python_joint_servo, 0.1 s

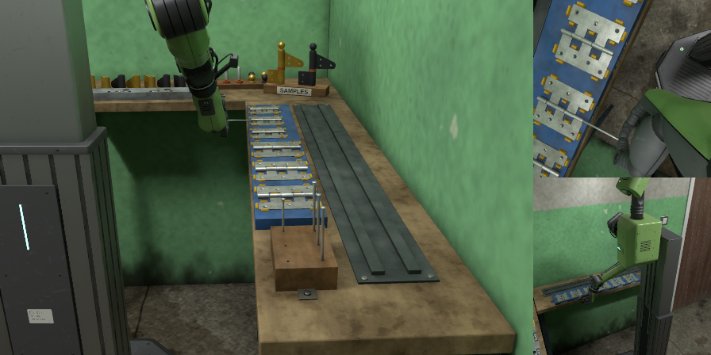R joints -33 19 102 -45 -161, 297 -323 19, 88 -17 -44, -45 -6 -89, 0, tips 17 39 106, 19 51 108, 7 45 62, -11 43 55. Torso joints 920. Base. Camera -1047 -430 406, 93 0 -37, 0 -100 0
arm.servo_j([-0.571, 0.324, 1.777, -0.777, -2.809])
arm.gripper.move(0.000)
arm.move_thumb(0.017, 0.039, 0.106)
arm.move_index(0.019, 0.051, 0.108)
arm.move_middle(0.007, 0.045, 0.062)
arm.move_ring(-0.011, 0.043, 0.055)
torso.move(0.920)
base.move(0.000, 0.000, 0.000)

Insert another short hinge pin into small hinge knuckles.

arm.servo_j([-0.574, 0.331, 1.771, -0.759, -2.801])
arm.gripper.move(0.001)
arm.move_thumb(0.018, 0.050, 0.100)
arm.move_index(0.022, 0.039, 0.099)
